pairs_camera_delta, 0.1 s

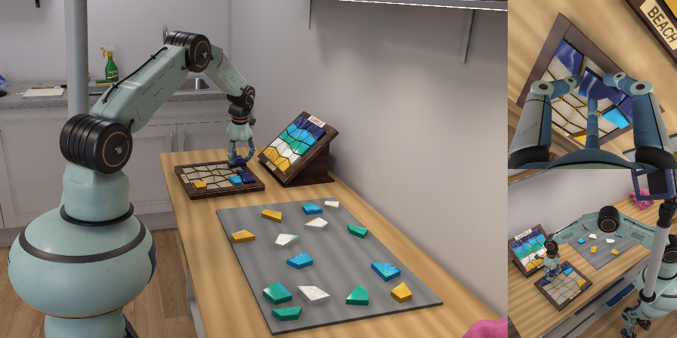R -58 -40 1723, -6 85 53, 48 49 -73, 37, tips 0 -25 147, 23 13 147, -23 14 146. Base. Camera 654, 1 -93 -36

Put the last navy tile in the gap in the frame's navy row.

position x=-3 y=+1 z=+6 rotation rx=+0.5 ry=+1.3 rz=+0.8 grip=-15 thumb thumb_x=+0 thumb_y=+6 thumb_z=-2 index index_x=-9 index_y=-3 index_z=-3 middle middle_x=+8 middle_y=-4 middle_z=-3 | base forward=+0 left=+0 turn_left=+0.0
